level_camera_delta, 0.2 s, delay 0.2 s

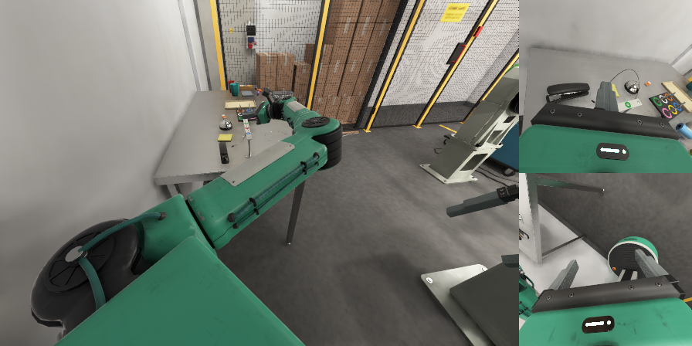R 413 293 173, -34 89 29, 69 45 -57, 110. L -67 306 784, -88 29 37, 32 -19 93, 0. Camera 1295, 0 64 77, 100 0 0

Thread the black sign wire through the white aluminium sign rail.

R500500500 L500504500500500500500
